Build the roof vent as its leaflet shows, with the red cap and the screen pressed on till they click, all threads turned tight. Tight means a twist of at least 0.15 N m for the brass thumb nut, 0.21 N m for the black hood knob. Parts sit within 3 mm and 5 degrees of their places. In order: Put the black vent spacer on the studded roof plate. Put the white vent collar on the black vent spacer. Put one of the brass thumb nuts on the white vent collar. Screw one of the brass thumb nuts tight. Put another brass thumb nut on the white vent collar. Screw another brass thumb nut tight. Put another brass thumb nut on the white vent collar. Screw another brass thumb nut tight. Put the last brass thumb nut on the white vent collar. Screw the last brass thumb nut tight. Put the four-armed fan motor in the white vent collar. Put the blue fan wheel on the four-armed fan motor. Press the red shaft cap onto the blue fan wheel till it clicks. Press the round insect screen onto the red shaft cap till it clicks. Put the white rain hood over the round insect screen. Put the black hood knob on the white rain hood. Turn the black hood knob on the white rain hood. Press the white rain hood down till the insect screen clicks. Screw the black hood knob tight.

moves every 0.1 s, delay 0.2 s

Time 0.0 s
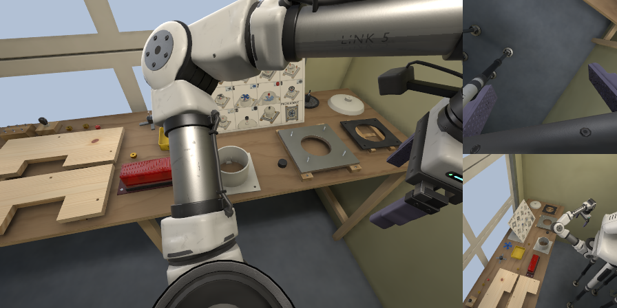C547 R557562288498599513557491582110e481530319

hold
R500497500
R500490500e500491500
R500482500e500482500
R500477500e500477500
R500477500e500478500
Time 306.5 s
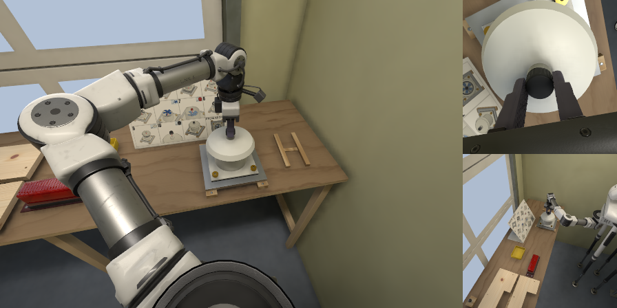C547 R497606372500600500505500400031e437548305

R500500501500523500500
R500500500500546500500
R500500500500556500500
R500500501500556500500e499511503
R500500501500556500500
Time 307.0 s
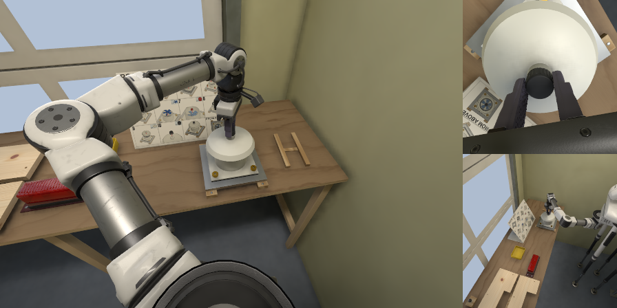C547 R497606372500600500454500411031e436553306

R500500501501556500500e499509502
R500500501501556500500
R500500501501556500500e499509502
R501500500501557500500
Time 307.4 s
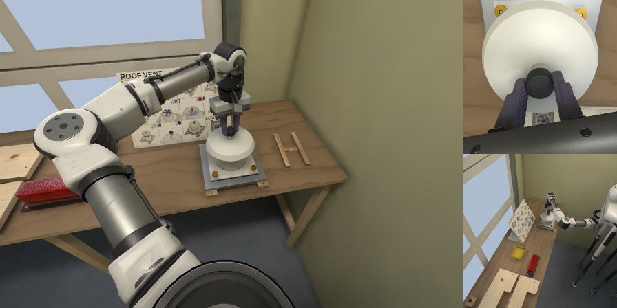C547 R497606372500600500404500473031e436557307

R501500500501557500500e499508501
R501500500501556500500
R500500500501556500500e499508501
R500500500501556500500
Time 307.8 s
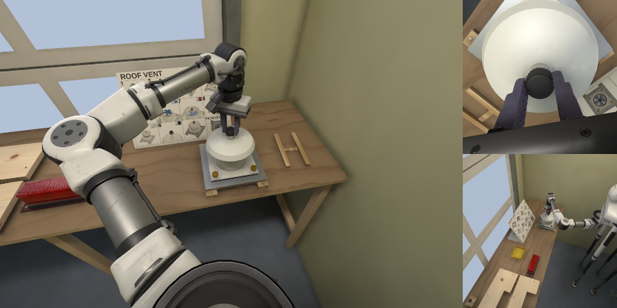C547 R497606372500600500415500552031e436561308

R501500500501556500500e499505500
R501500500501556500500
R501500500501557499500e499506500
R501500500501557499500
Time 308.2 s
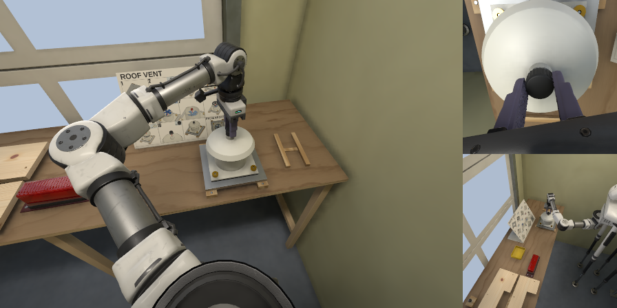C547 R497606372500600500480500598031e436564308

R500500500501556499500
R500501500501556500500e499498499
R500501500501556499500e498487496
R500501500501556499500
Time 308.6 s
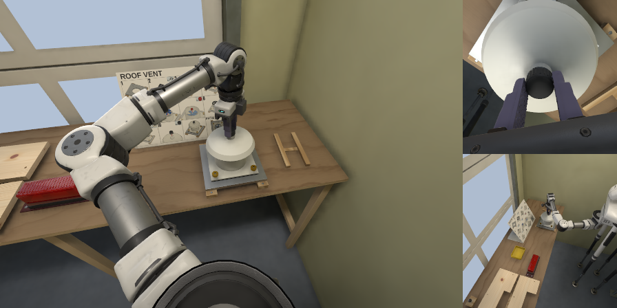C547 R497606372500600500558500581031e436566309

R500501500501556500500e499505500
R500501500501557499500
R500501500501557499509e500506501
R500501500500556499500
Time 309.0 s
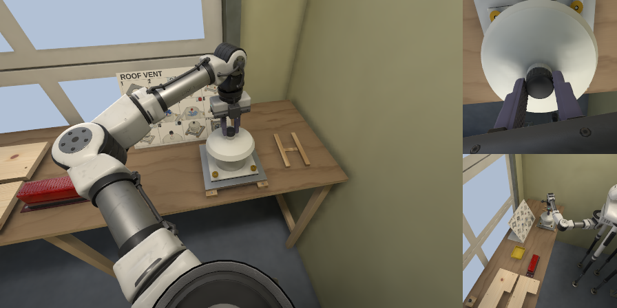C547 R497606372500600500599500513031e436566309

R500501500500548499510
R500501500500509499500e499500499
R500500500500466500500
R500499500500443500500
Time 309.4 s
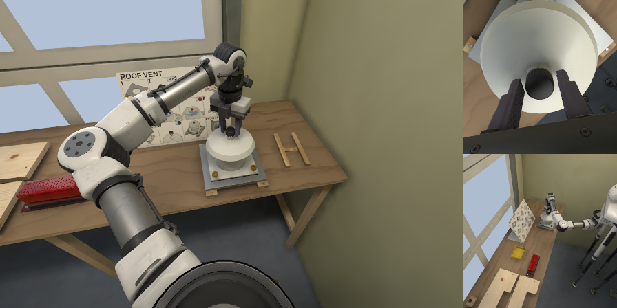C547 R497606371500600499591499459041e436567309

R501500500500439500500e499493498
R500500500500439500500
R500499500500439500500e499490497
R500500500500439500500
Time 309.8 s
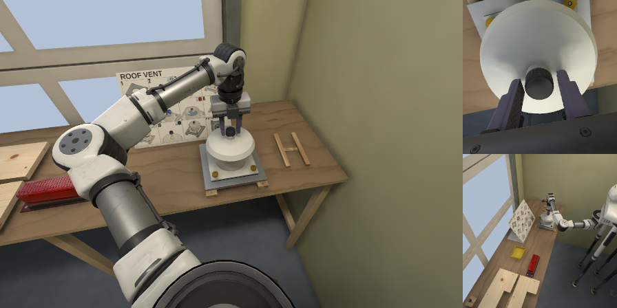C547 R497606372500600500591500542041e435565308

R500500500500439500500e499491497
R500500500500439499500
R499499500500439499500e500491498
R499500500499439500500
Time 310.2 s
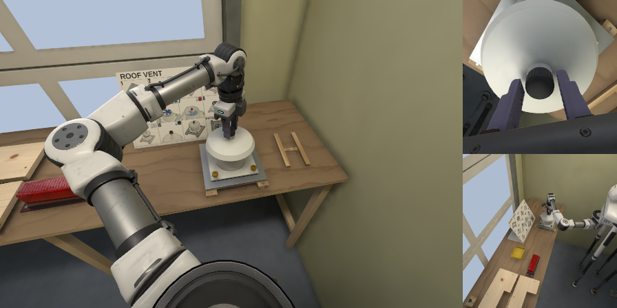C547 R497606372501600501525499597041e435561307

R500500500499440500500e501489498
R501500501500440500500
R500500500500439500500e501487497
R500500500500439500500
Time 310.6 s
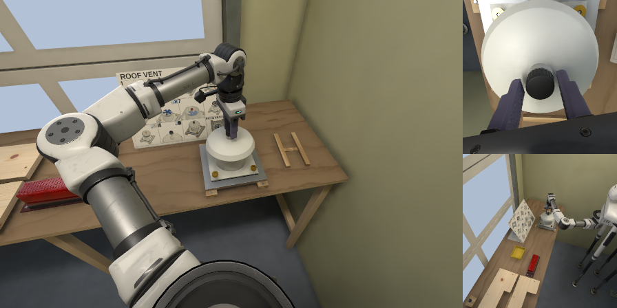C547 R497606372500600501441499580041e435557306

R499500500500439500500e501488497
R500500500500439499500e502487497
R500500500500439499500
R500500500499439499500e503486497
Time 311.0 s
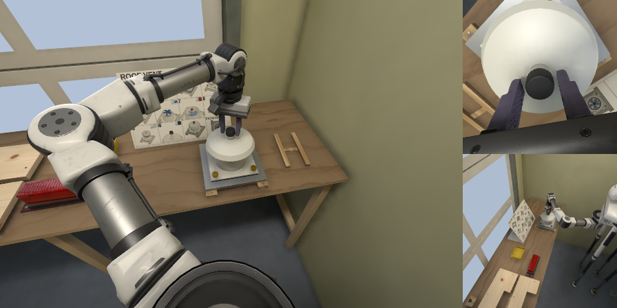C547 R497606372500600501400500504041e436552305

R500500500499439500486
R500499500500439500500e501498500
R500500500500444500500
R499500500500464500500
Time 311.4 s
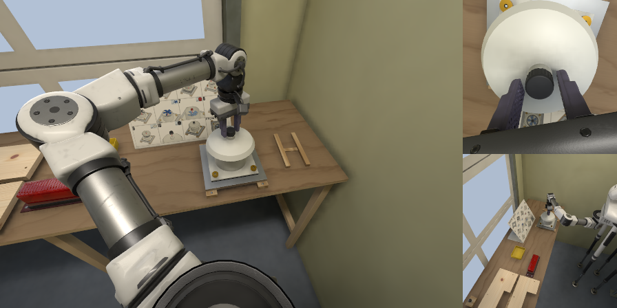C547 R497606372499600500434500425041e437548305

R500500500500486500500
hold
hold
R500500500500500500494
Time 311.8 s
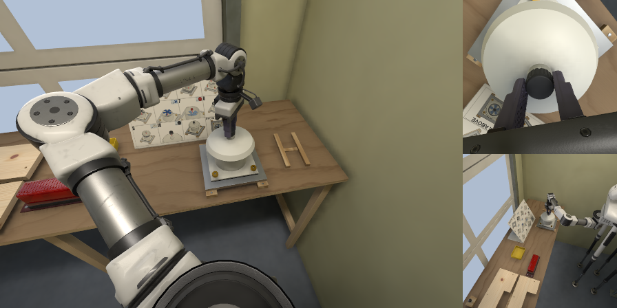C547 R497606372500600500461500408031e437548305

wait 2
R500500500500523500500
R500500500500546500500e497511502
R500500500500555500500
R500500500500555500500e497512502
R500500500500556500500
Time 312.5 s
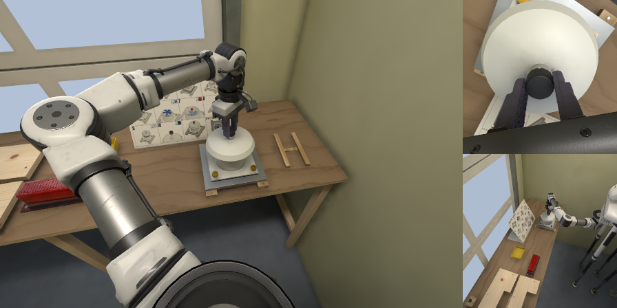C547 R497606372500600500427500432031e436551305

R500500500501556500500e498511502
R500500500501556500500
R500500500500556500500e498509501
R500500500500556500500
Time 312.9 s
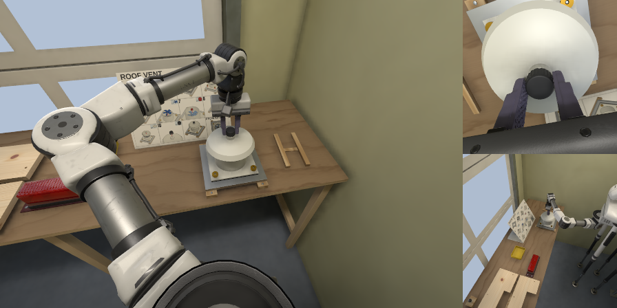C547 R497606372500600501400500506031e435557306

R500500500501556500500e499508501
R500500500501556500500
R500500500501556500500e499508501
R500500500501555500500
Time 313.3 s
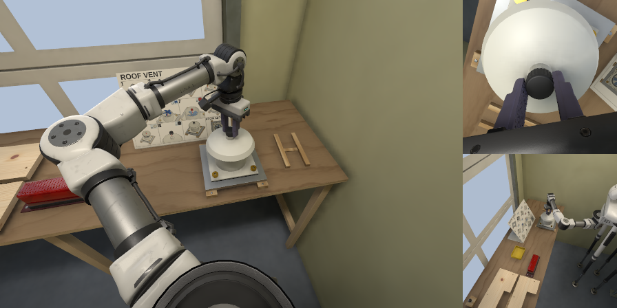C547 R497606372501600501436500577031e435561307

R500500500501555500500e500505501
R500500500501556500500
R500500500501556500500e500506501
R500500500501556500500
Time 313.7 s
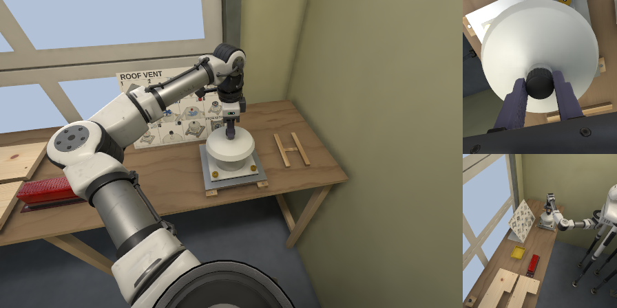C547 R497606372501600500512500599031e435564308

R500500500501556500500e500505501
R500501500501556500500
R500501500501556500500e499501499
R500501500501556499500e499492498
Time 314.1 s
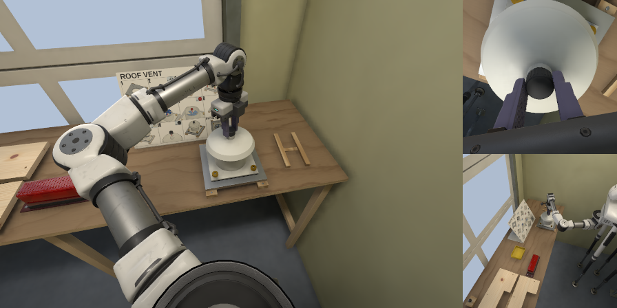C547 R497606372500600499581500559031e436566309

R500501500501556499508e499493498
R500501500500556500500
R500501500500548500510e500506501
R500501500500510500500
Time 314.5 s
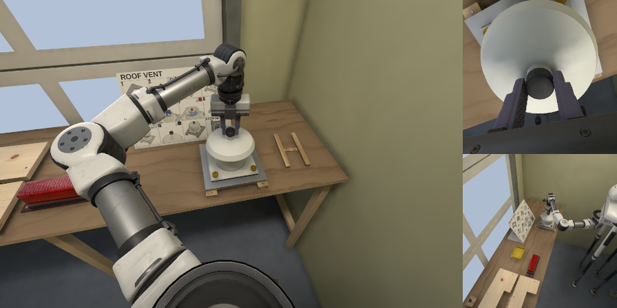C547 R497606372500600500598500481031e435565309

R500501500500469499500e499495498
R500500500500448499500
R500499500500444500500e500493499
R500499500499444500500
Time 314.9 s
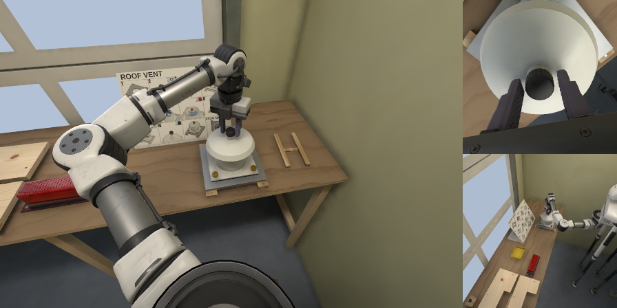C547 R497607372501600500599499484041e435564308

R500500500500444500500e500491498
R500501500500444500500
R500499500500444500500e500489497
R500500500500444499500
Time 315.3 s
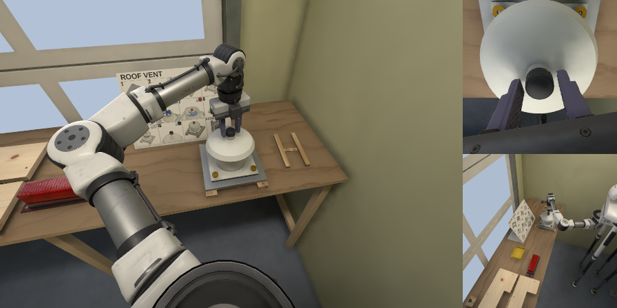C547 R497607372500600500579499561041e435561307

R500500500500444500500e500489497
R500500500499444500500
R500500500499444500500e501489498
R500500500500444500500
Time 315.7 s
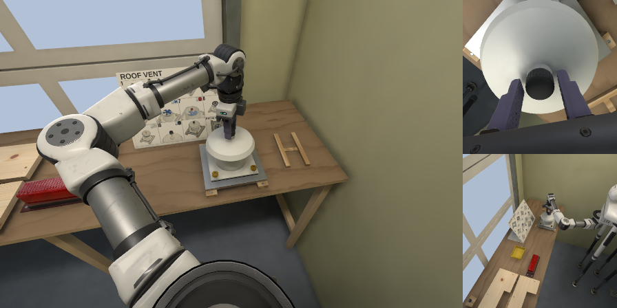C547 R497606372500600501509499600041e435557306

R500499500500444500500e501488497
R500500500500444499500
R500500500500444500500e502488497
R500500500500444500500e503486497
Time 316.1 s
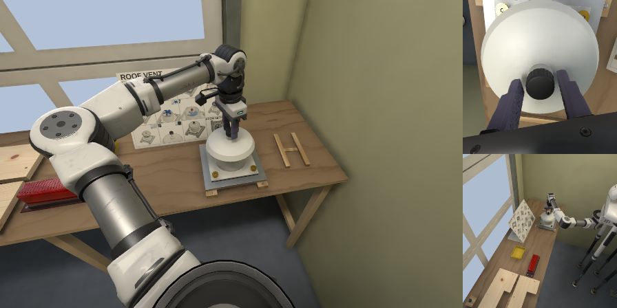C547 R497607372500600501433499575041e436553305

R500500500500444500485e504485497
R500500500500444499500
R500500500499448499500e500502501
R500499500500467500500
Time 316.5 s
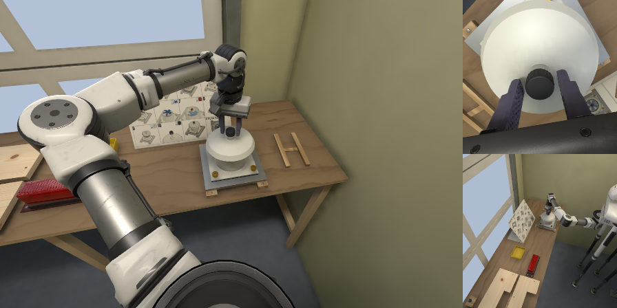C547 R497607372500600501400499502041e437547304

R500500500500487500500
hold
hold
R500500500500501500494
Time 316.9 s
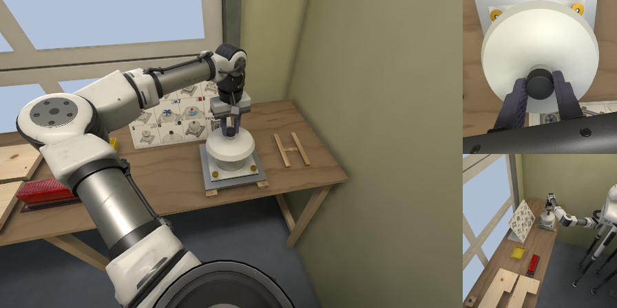C547 R497606372500600501407500463031e437548305

hold
R500500500500500500500
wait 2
R500500500500523500500
R500500500500546500500
R500500500500555500500e498512503
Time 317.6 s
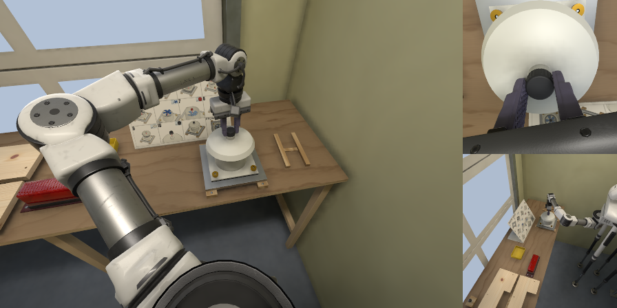C547 R497606372500600501406500466031e437549305

R500500500500556500500
R500500500500556500500e498511502
R500500500501556500500
R500500500501556500500e499510502
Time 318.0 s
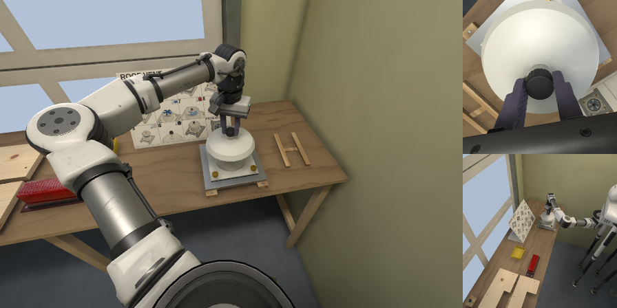C547 R497607372500600501410500544031e435555306

R500501500501556500500
R500501500501556500500e500507502
R500501500501556501500
R500501500501556501500
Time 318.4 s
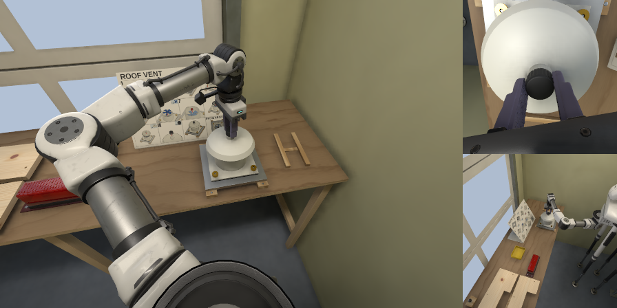C547 R497606372501600501471500596031e435559307

R500501500501556500500e500508502
R500501500501556500500
R500501500501556500500e500508502
R500501500501557500500e500506501
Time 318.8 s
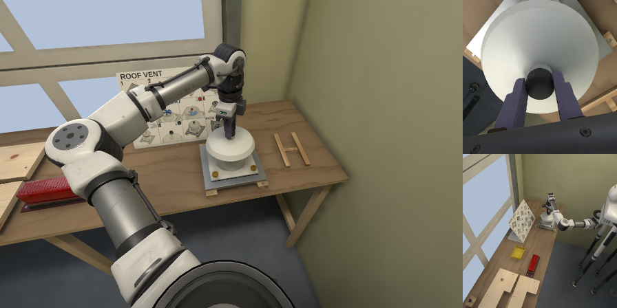C547 R497607372501600500550500587031e435563308

R500501500501557500500
R500501500500556500500e500507501
R500501500500556500500
R500501500500556499500e500505501
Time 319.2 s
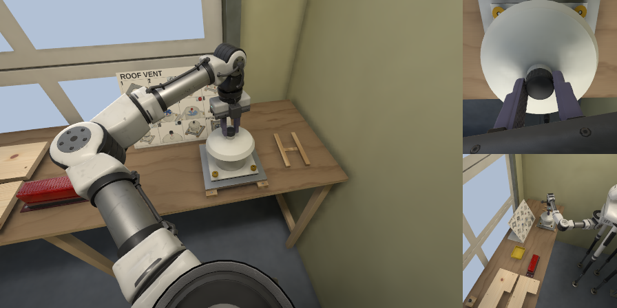C547 R497606372500600500598500522031e435565309

R500501500500552500500
R500501500500533500500
R500501500500513500500
hold
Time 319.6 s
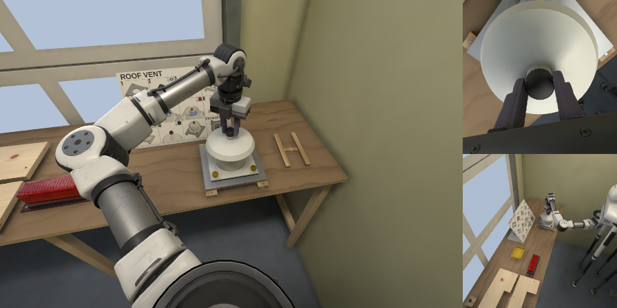C547 R497607372500600500586500449031e436568309

hold
R500501500500500500510
hold
hold
hold
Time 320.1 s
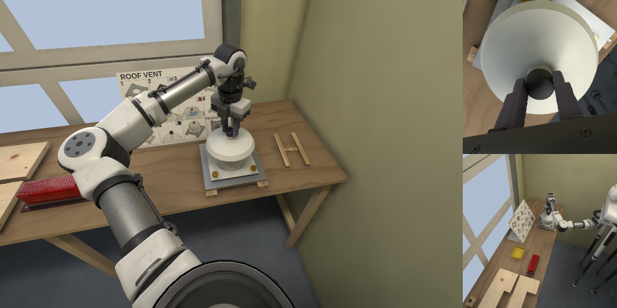C547 R497607372500600500584500445031e436568309

R500500500500496500500
R500499499500476499500e499497499
R500499500500453499500
R500500500500442500500e499493498
